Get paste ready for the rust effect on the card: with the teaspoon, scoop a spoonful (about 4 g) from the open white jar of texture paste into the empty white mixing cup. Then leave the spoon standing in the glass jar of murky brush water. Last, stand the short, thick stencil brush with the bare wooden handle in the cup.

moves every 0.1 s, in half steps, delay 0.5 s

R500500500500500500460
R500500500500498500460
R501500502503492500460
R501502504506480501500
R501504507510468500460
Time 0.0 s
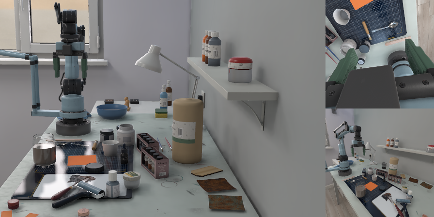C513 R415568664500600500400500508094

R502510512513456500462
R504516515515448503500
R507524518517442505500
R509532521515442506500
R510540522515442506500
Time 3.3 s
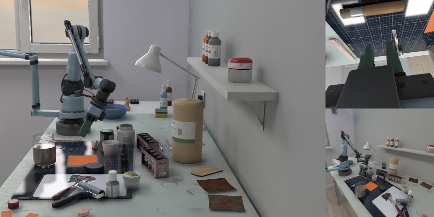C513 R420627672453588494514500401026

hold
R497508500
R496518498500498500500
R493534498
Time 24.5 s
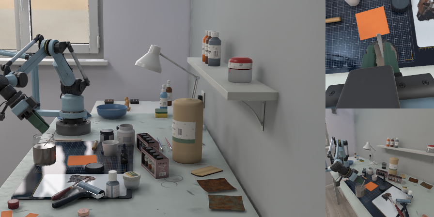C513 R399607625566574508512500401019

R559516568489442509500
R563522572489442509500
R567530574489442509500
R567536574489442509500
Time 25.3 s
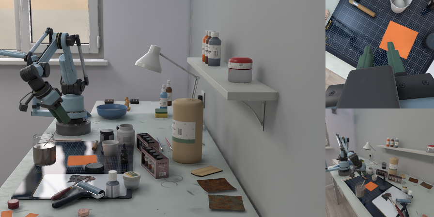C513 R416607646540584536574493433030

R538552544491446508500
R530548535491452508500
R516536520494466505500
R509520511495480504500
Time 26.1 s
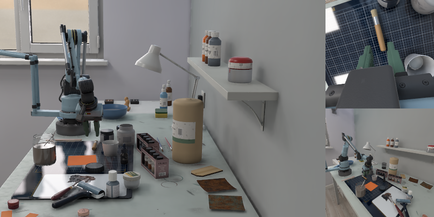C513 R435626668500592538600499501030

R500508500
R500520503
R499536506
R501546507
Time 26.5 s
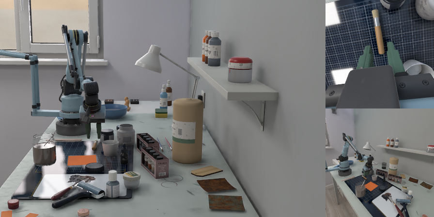C513 R435627668498593537600500505030

R501544504
R500532503
R500520500
R500510500
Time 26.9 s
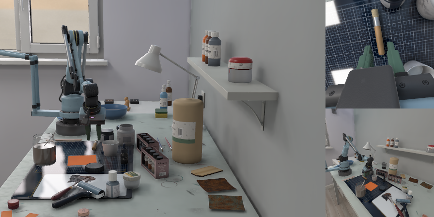C513 R435631669498593537600500505030

hold
hold
R500500500500502500470
hold
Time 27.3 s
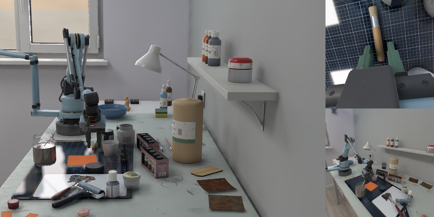C513 R435638669498593537600500505030

hold
hold
hold
hold
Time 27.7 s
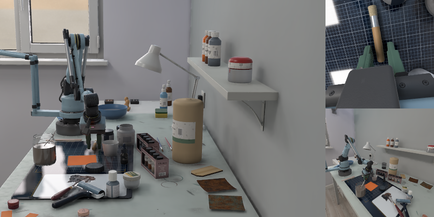C513 R435638669498593537600500504030

hold
hold
hold
hold
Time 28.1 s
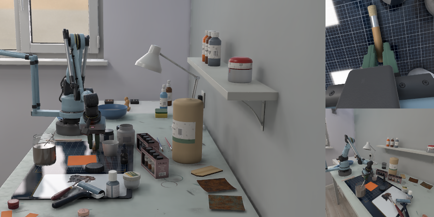C513 R435638669499593537600500504014

R500496500
R500488497497498500500
R502468493489498499500
R507448487479498499500
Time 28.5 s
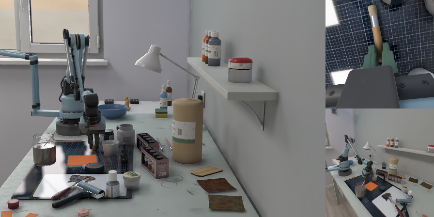C513 R435638669499593537600500504013

R517432476463498499500
R525424464450498499500
R534426452443498497500
R539432446439498495500
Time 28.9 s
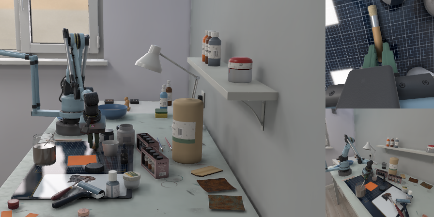C513 R436635669499594535600500505013

R543440442438498496500
R543448442439498495500
R543456442439496495500
R540462447439496495500
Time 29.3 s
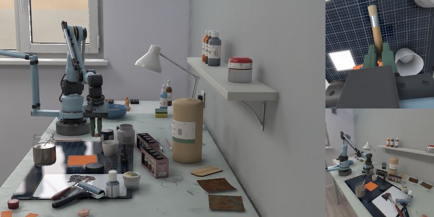C513 R440621662499600505600501506013

R533472455442498495500
R525480464448498496500
R515488477463498496500
R510494490479498496500
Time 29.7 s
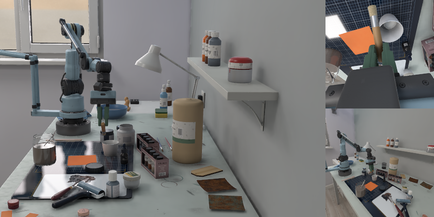C513 R448610650503593463600500507013

hold
R500500500497500500500
hold
hold
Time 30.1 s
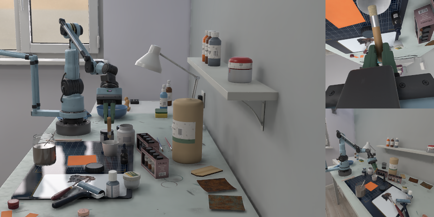C513 R454606643506575434600500509013

hold
R500504500497500500500
R500510500493500501500
R500520503484500500500
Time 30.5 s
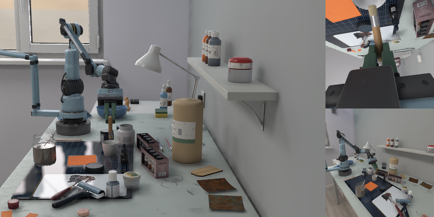C513 R454605643507572431600500509013

R501530504478500498500
R501538504475500497500
R500540503478500498500
R500536503483500498500
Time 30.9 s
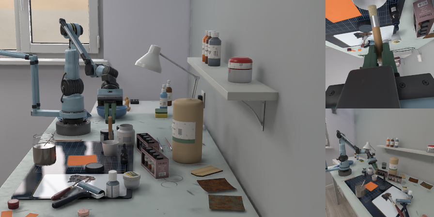C513 R454606643507570429600500509013

R500534503487500500500
R498528501
R500522500497500500500
R500512500
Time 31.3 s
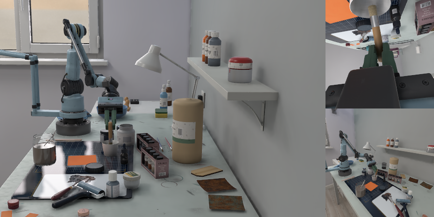C513 R454613644508558419600500509013

R500506500500500500516
hold
hold
hold
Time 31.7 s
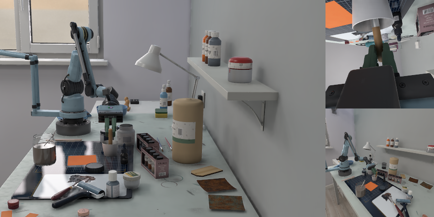C513 R454619644508553416600500509013

hold
hold
hold
hold
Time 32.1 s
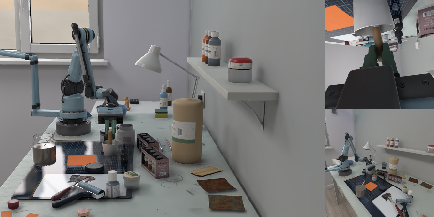C513 R454620644508553416600500509013

R500498503
R499492506
R498482514
R498470522502500499500
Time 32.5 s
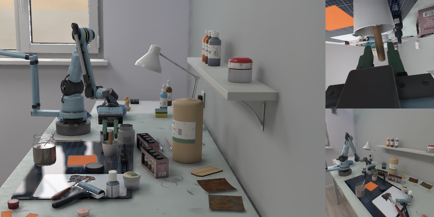C513 R454620644508553416600500509029

R498458527504500499500
R498446527508500501540
R498436522512500503540
R497432518517500502540
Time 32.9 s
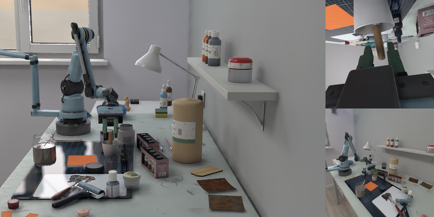C513 R454618645508553416600500510029

R498434514517500502540
R499442508516500500540
R499458506511500501532
R500478503
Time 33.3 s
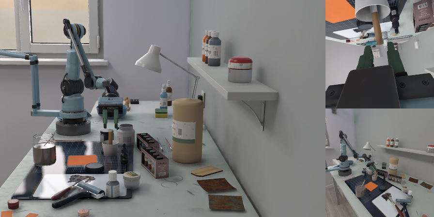C513 R454608650508558419600500509033

hold
R500498500500500500500
hold
hold
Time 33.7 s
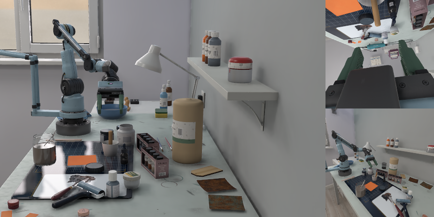C513 R453596653507567426600500509085

hold
hold
hold
hold
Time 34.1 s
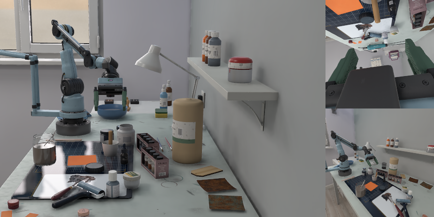C513 R453595653507567426600500509094

hold
hold
hold
hold
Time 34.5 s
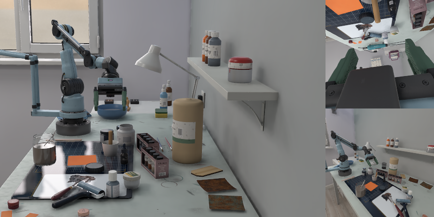C513 R453595653507567426600500509094

hold
hold
hold
hold
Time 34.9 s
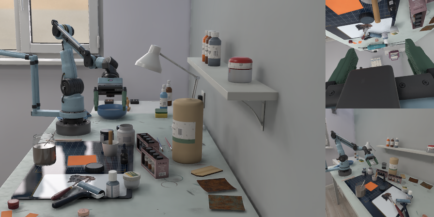C513 R453595653507567426600500509094

hold
hold
hold
hold
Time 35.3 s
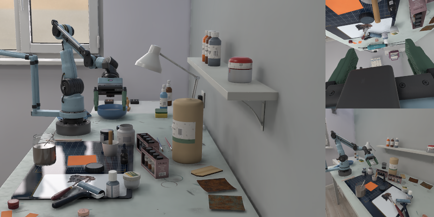C513 R453595653507567426600500509094

hold
hold
hold
hold
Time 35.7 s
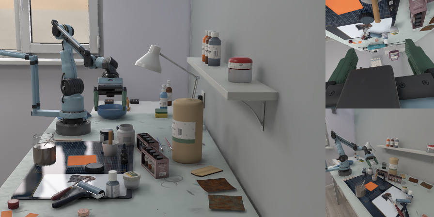C513 R453595653507567426600500509094

done
